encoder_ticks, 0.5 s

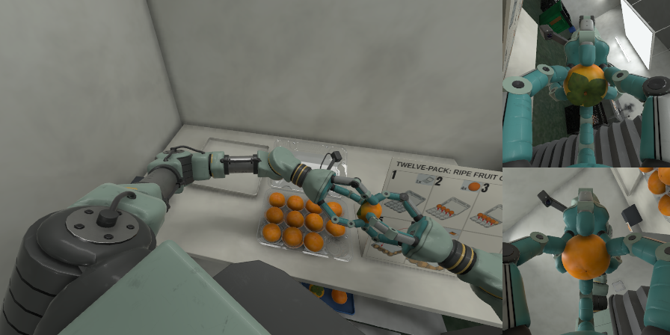R joints 41 37 -53 101 -58 50 -30, 460 6 210, 0 100 0, -89 0 -46, 48, tips 0 -34 137, 28 16 134, -26 15 132. L joints 47 43 -63 100 -44 46 -99, 461 13 210, 0 -100 -1, 4 -1 100, 50, tips 0 32 146, 29 -17 147, -28 -16 147. Torso joints 438. Base. Head 39 46. Camera 89 51 625, 54 44 -72, 62 -78 0
2509,2474,1444,3193,1393,2613,1709,48,0,-34,137,28,16,134,-26,15,132,2582,2536,1329,3191,1552,2575,924,50,0,32,146,29,-17,147,-28,-16,147,438,0,0,2048,2487,2569

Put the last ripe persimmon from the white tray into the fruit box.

2509,2474,1445,3193,1393,2613,1708,32,0,-30,134,22,12,131,-21,12,131,2581,2536,1329,3191,1552,2576,923,63,0,40,146,36,-21,147,-36,-20,147,438,0,0,2048,2486,2568
